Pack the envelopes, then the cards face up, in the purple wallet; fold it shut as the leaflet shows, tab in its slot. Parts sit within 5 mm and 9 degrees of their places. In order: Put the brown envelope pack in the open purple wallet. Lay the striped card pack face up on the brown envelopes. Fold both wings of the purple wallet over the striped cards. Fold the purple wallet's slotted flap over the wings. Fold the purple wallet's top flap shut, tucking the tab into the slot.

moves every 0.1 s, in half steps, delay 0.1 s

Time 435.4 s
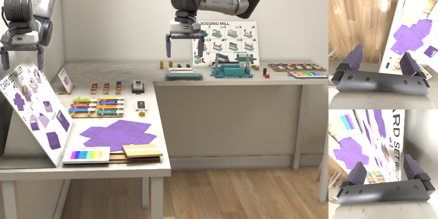C518 R391580585500600500400500492094e382561662 L517573607500600500400500492094e574532666

hold
B502500502
B507500509
B514500519
B522500529
B530499538
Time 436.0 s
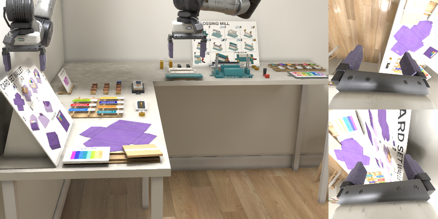C518 R394580581500600500401500490094e384561658 L520573607500600500401500490094e575532666

B538498546
B545496554
B551494562
B557491569
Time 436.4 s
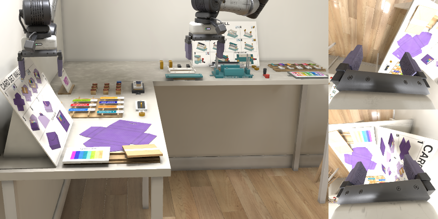C518 R414580560500600500403500477094e394561634 L535573601500600500403500477094e583532667

B561487574
B565483578
B568479581
B570474584
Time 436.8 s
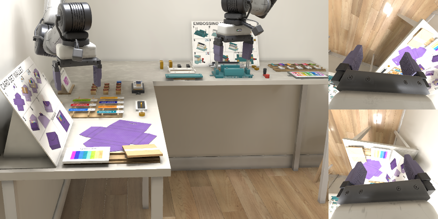C518 R447580529500600500409500458094e412560598 L558573594500600500409500458094e590532669

B568469586
B566465586
B563462584
B559459582
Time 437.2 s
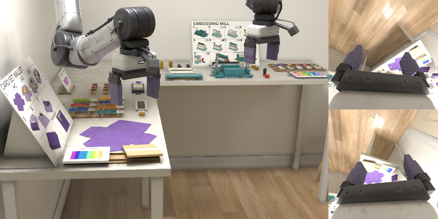C518 R487580500500600500422500437094e437560558 L579573590500600500422500437094e593532671

B553458579
B547458575
B541459569
B535462562
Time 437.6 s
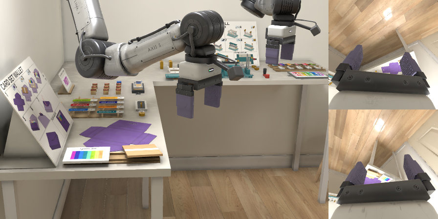C518 R524580482500600500438500421094e461560527 L592573590500600500439500421094e587532672

B529466555
B522470548
B517475539
B513481530
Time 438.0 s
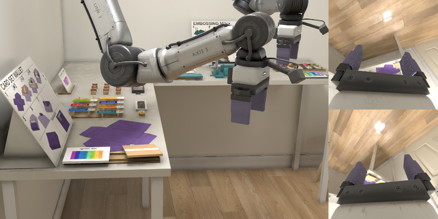C518 R548579474500600500452500412094e479560509 L598573592500600500452500412094e580532672

B508486520
B504493511
hold
hold
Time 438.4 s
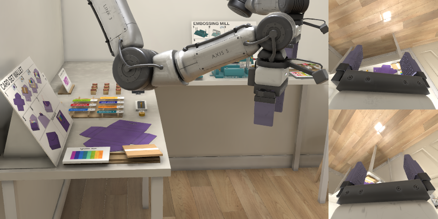C518 R556580473500600500458500409094e485560503 L599573594500600500458500409094e576532672

hold
hold
hold
hold
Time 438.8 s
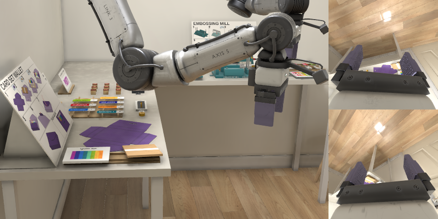C518 R557580473500600500458500409094e485561503 L599573594500600500458500409094e576532672

R497502503500498500466 L497502500500500500460
R488508514500490500500 L479510501500496500460
R475518529501478501500 L456524502500494500460
R460530545501466504500 L433538504500490500500
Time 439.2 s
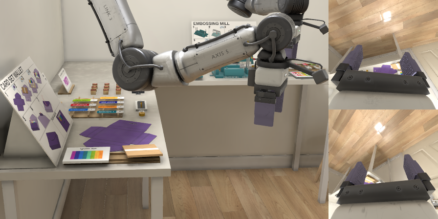C518 R556580474500600500460500408094e484561503 L598573594500600500459500409094e575532673

R451536556501458504500 L418546505500488500500
R443540566501450504500 L402554506501486501460
R438546571501444504500 L392560504501484501460
R435548574501440504500 L388562505499484501460
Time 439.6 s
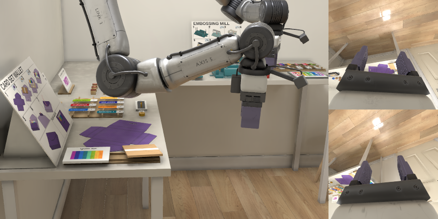C518 R547587485497600500488500401061e473566505 L582582595500600500467500406067e569539676

R434548576501440504500 L388562505499484501460
R434546576500442506500 L386560506500482500460
R434546576500442506500 L387560504500482500460e447544505
R435546574500442506500 L385560505501484501500
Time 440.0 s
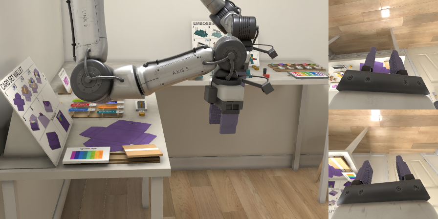C518 R533597501494600499530500405060e457570507 L559595596500600500478500402031e559549678

R435548574498440504500 L388560505501484501500
R435546574498440504500 L386560506500482500500
R433546575498440504500 L385560505499482501500
R434546576498442504500 L386560506499484501500
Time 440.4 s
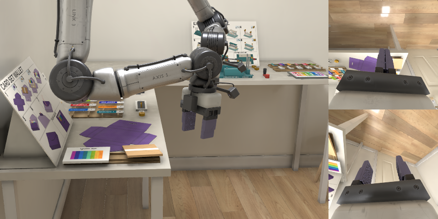C518 R520606516492600494567501426060e443569506 L535607598499600500490500400000e546558679

R436546575497442503500e456496502 L388558505500484500500e429536497
R435544574497440503500e460496504 L385558505501482501500e428532495
R433544575497440503500 L386556506501482501500e422530495
R436544575496440501500 L386556506499484501500e418526496
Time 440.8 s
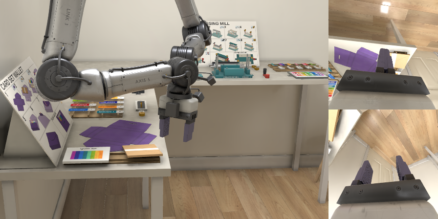C518 R507616532494599489592501460060e434568506 L512620599499600500503500400000e531566678

R437542574496442501500 L388554505500484500500e420522495
R443536568496448501500 L398546504500484500500e425516493
R449528557497454500500 L411538503500486500500e435512494
R461520546499464501500 L430526504499490501500
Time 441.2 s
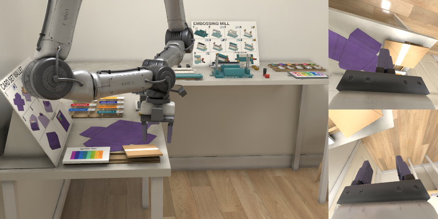C518 R494624547498599484600502500060e429567507 L489631600498600500515500401000e514571677

R472512534499472501500 L449516503499492501500
R486506521500484500500 L473506500
L490502501
hold
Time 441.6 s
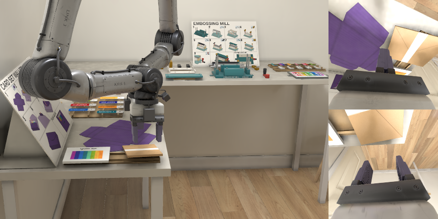C518 R488627555501598483598502521060e428568508 L478634601498600499521500402000e506572677

hold
hold
hold
R500518500 L500520497
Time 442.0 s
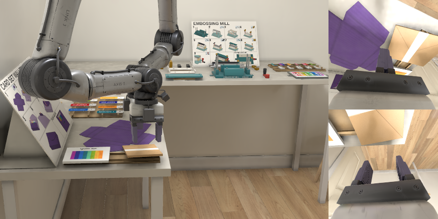C518 R488627555501599483598502521060e428568508 L478634601498600499521500402000e505572677

R499538501499502501500 L502540496
R499552501 L500552494
R500552503 L500552494e502506479
R499544501 L500546494
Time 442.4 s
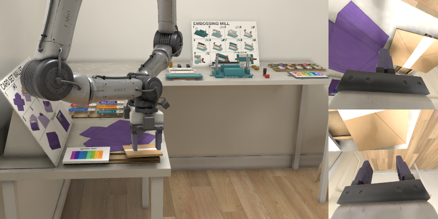C518 R487635555501598482598503520060e428568509 L478642600498600499521500402000e505573675

R499534501 L503534497500502500500
R500520506 L502518496
R498508510 L502506490
R498502510 L502500487
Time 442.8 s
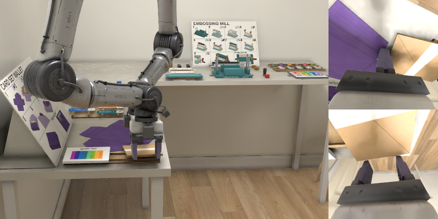C518 R487641556501598482598503520060e429569511 L478649599498600500520500402000e505574672

R497498508 L502498490
R497486508500502500500 L502484496500502500500
R491472511500506500500 L503470500500506500500
R474474519503520500500 L507468513499520501500
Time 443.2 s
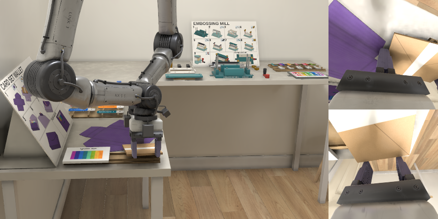C518 R487639557501598482598503519060e429570512 L478647598498600500519501402000e505574671

R458482528506536500500 L510476523499536501500
R443490539506548500500 L513482532499548499500e550490519
R439492545504552499500 L516484532499554499500e556488517
R436496551506556497500 L516488532497556500500e553486514
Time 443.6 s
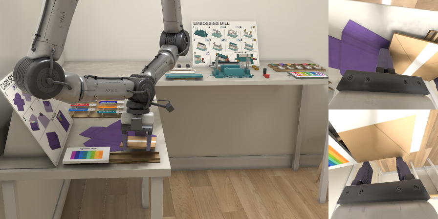C518 R478636562496599484600503493061e422569516 L481643604498600501493501400000e511572675

R435498557506556497500 L514490528499556501500e551486511
R437498561506556497500 L512490525499556501500e548488505
R441498563506556497500 L510490520497556500500e547488501
R442500567506556497500 L509492516497558500500
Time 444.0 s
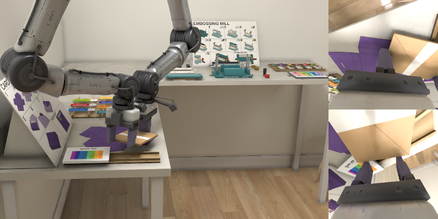C518 R465636572493599489589501455060e409566527 L484641610498600502456501410000e522569677

R445502570506556495500 L507494513500558500500
R447502573506556495500 L502494511499556501500
R450500576504556496500 L500494508499556501500
R456502579504556496500 L495494507499558501500e535492482
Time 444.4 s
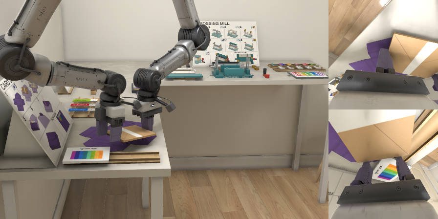C518 R454636586492600494565501424060e398561540 L486640614499600502425501434000e530567676

R460504580503556494500 L493496504499558501500e534494475
R464504582502556493500 L489496502499556501500e529496473
R467504585502556493500 L484498504499556501500e524498473
R472504585502556493500 L480500502499556501500e520498471
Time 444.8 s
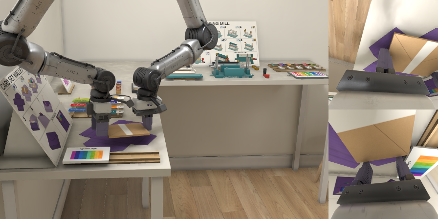C518 R445637601494600498531500405061e391554556 L486640615501600502405501469000e536566672

R477508584502556493500 L477500502499558501500e516500467
R482508584502556493500 L473502500499558501500e513502464
R487510583500556494500 L470504503499556501500e510504464
R491514576500552494500 L469508504500550503500e504504463
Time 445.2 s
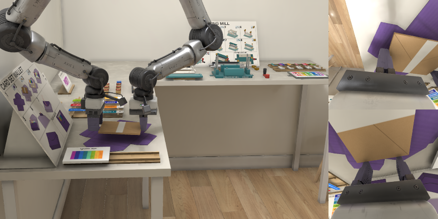C518 R439639619497600500492500400061e389548573 L482640615501600501400501508000e540566665

R497518565500544494500 L470512506500544503500
R501526540500528497500 L477522505500530503500
R503532519500514497500 L484530504500516503500
R506524503 L491522502
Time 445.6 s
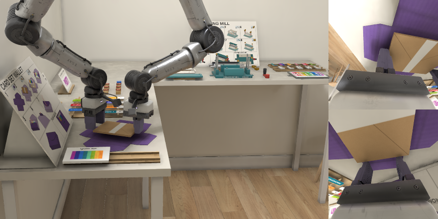C518 R437644630499600500467499406060e393545585 L478644616501600500406501534000e540566659

hold
R504500499500502500500
hold
hold
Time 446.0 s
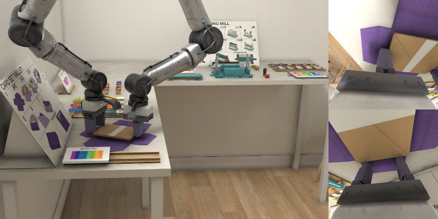C518 R438646630499600500465500406060e395546585 L478646615500600500406500535000e540567658

hold
R506506500 L493504504500502500500
R507512505500504497500 L493510504500504500500e487504509
R507514505 L493512504e484506515
R506512503 L494512505e485506516
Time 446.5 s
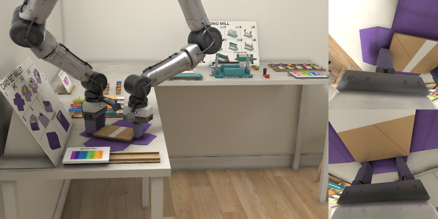C518 R438647631500600500464500407060e396546586 L478647615501600500407501536000e539567658

R503508500 L499506501e494502511
R499502501 L503502500
R496498501 L504498499
R493494501 L507494499
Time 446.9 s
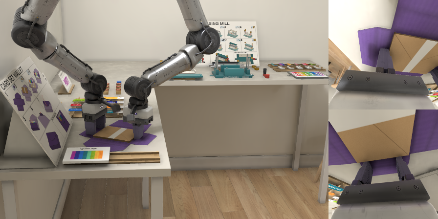C518 R437648632500600500463500407060e398547586 L478648616501600500407501537000e537568661

R492478494500496500500 L506478497
R491464478500488500500 L502464496500498500500
R485464448499470501500 L495464494500494500500
R478476417499454501500 L489474491500490500540
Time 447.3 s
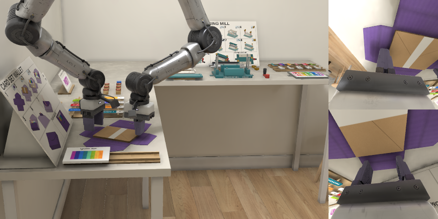C518 R436643629500600500469500405060e394545585 L479643615500600500407500536000e539567661

R478484393500440500500e454512390 L484484488500486500540
R481488382500432500500e463518371 L478488485500484500540
R488492378500430500500e476520364 L472492485500484500540
R494496381500430500500 L467494484500484500540
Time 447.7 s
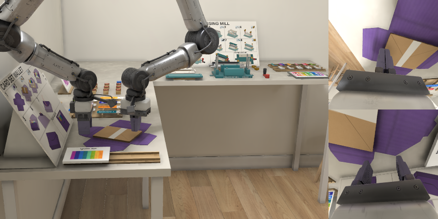C518 R431640607500600500512500401060e384546565 L475640613500600500403500526004e536568662

R501498385500430500500 L458498484500484500540
R496498501500500500500 L502500509500506500540
L529502511500512500533
hold
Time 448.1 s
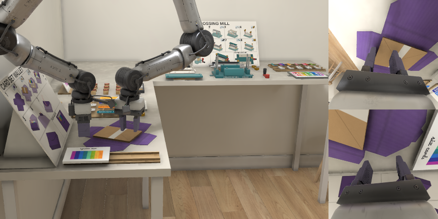C518 R432639604500600500519500402060e383547557 L474639612501600500403501524040e531570661

hold
hold
R499500501e506508489
Re519524464
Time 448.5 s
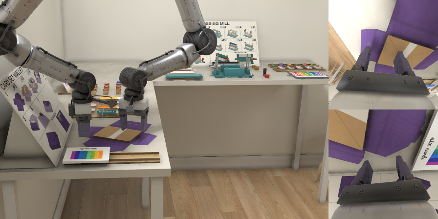C518 R432639604500600500519500402060e383547557 L474639612500600500403500524060e534569662

Re529538443
Re537542436
R500500500e542540440
Re548538443
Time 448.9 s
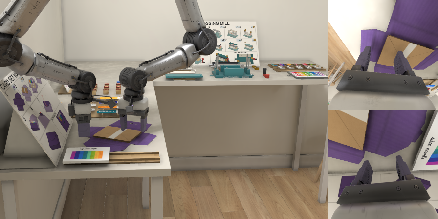C518 R432639604500600500519500402060e388553547 L474639612500600500403500524060e534569662

Re552538447
Re556538451
Re559534454
Re561532460
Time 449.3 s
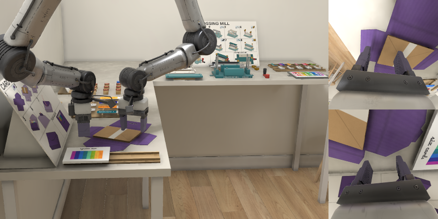C518 R432639604500600500519499402060e398561537 L474639612500600500403500524060e534569662

Re557528467
hold
hold
hold
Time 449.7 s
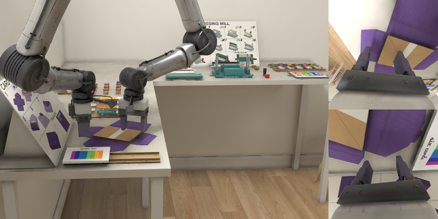C518 R432639604500600500519500402060e408566530 L474639612500600500403500524060e534569662

R498500480500488500500 L494500497500498500500
R499500457500474500500 L487500495500494500500
R500500435500462500500e523496433 L476500489500492500500
R502500425501454501500e530492421 L471500486500490500500
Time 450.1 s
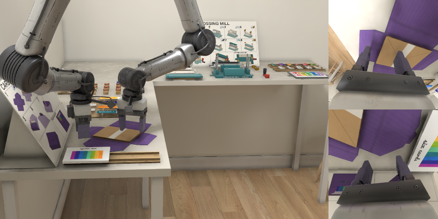C518 R431639598500600500530500405060e409566526 L472639611500600500402500522060e533569662

R507502413500444500500e535488411 L463500480499488501500
R507502404500438500500e538482405 L456500475499486501500
R511500403500436500500 L449498474500486500500
R517500406500436500500 L446498471500486500500
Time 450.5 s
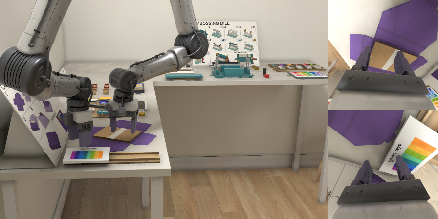C518 R432639580500600500565500424060e415563508 L464639607500600500401500513060e526572659

R519502412500436500500 L441500465500486500500e445516466
R522502417500436500500 L439500461500486500500e442514461
R525500423500436500500 L438500453500486500500e438512459
R526500427500438500500 L440500452500486500500e437508460
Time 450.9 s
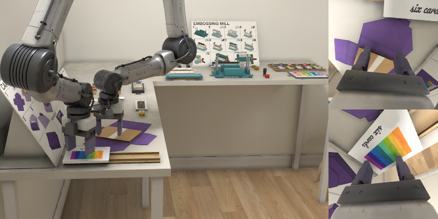C518 R436640562500600500592500461060e424558491 L452639600500600500400500503060e515575653

R524502440500444500500 L445502455500488500500e442506461
R520504451499452501500 L452502460500490500500e449502465
R516504467499462501500 L463504466500492500500e459500470
R511504476500472500500 L473504473500494500500
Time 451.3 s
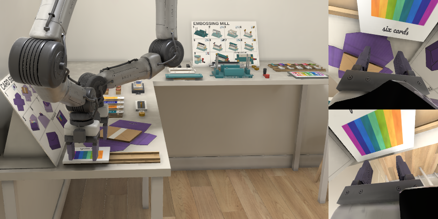C518 R441640550500600500600500498060e432552481 L441640591500600500400500495060e502577645

R505504487 L486502485
R503502497500496500500
hold
hold
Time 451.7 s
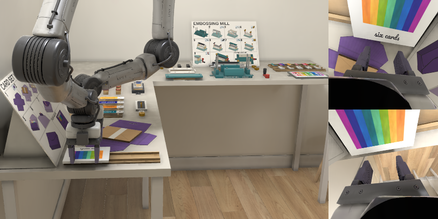C518 R442641548500600500600500508060e435551479 L439640589500600500400500493060e498576642

R499500499
hold
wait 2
R498512504 L497512497
R497522506 L497522494
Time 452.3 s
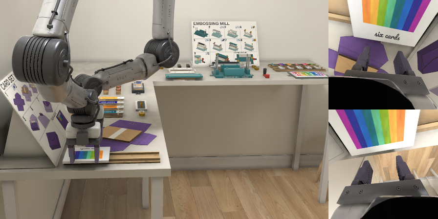C518 R442641548500600500600500507060e435551479 L439640589500600500400500493060e498576642

R497524506 L497526497
R500518503 L499520499
R500510506 L499512493
R500504511 L500504489
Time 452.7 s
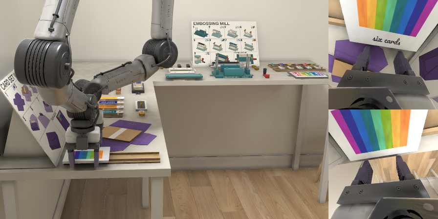C518 R441645549500600500600500507060e435553481 L438645588500600500400500493060e497576641

R500500511 L500500489
R501498510 L502498490
R500486511 L504486496
R501474518503502500500 L506474503497502500500
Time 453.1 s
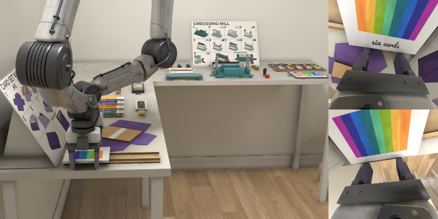C518 R441645550500600499600500507060e435554483 L438645586500600501400500493060e496576640

R505472538503506500500 L516472526497508500500e533502524
R511478563503512500500 L528478548497512500500e548502537
R516486586503516500500e509540551 L539486572497516500500e559500552
R517490596503520500500e510546564 L542490581499520501500e563496559
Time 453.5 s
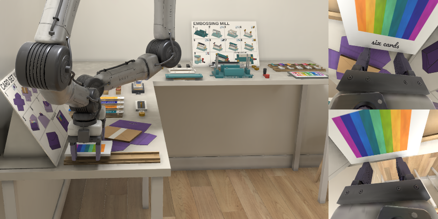C518 R442641556500600499600500503060e435556485 L441641592500600500400500497060e502577644

R517492601501520499500e508548574 L545494584499522501500e565492562
R518494603501520499500 L546496585497522500500e564488561
R520496604503520500500 L544498587497520500500e561482561
R520498604503522500500 L544500587497522500500e560478559
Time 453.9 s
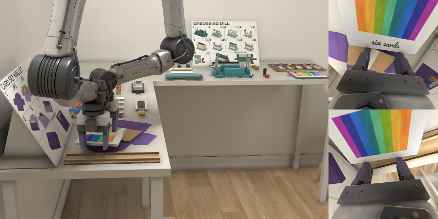C518 R446640574500600499599500489060e436565499 L450639610500600500401500512060e514575657

R520500604503522500500 L546502585497522500500e557476556
R520502604503520500500 L545504584497522500500e547474569
R518504597504518499500 L539506575500518500500e529472573
R516506586504516499500 L533508565500516500500e521474562
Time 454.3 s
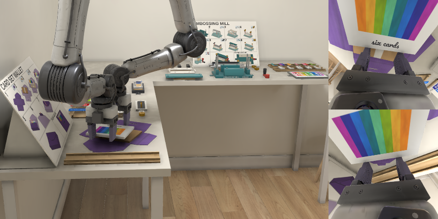C518 R450640594499600499596500474060e437572516 L459640628500600500404500526060e526570670

R512514560503512500500 L521516541497512500500e509482546
R508520536 L515522519e493490534
R505514517 L503516503497502500500e488496519
R501504510 L499504496
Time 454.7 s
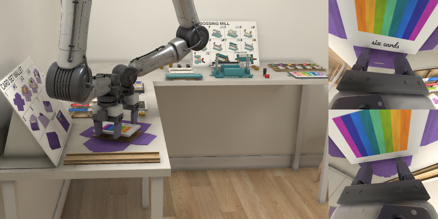C518 R452643605499600499594500466060e438575528 L465643639500600500406500534060e528566681

hold
hold
hold
R503504506 L500506492
R503510506 L502510490
